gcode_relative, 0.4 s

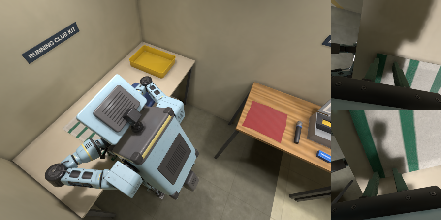R 322 -106 26, 0 -1 -100, 100 1 0, 34. L 310 152 27, 0 21 -98, 100 0 0, 34. Base. Camera -218 289 1204, 28 -48 -83, -86 -51 0

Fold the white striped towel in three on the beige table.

T1 G91 G1 X-1.0 Y0.3 Z-2.7
T2 G91 G1 X-0.5 Y-0.2 Z-1.8
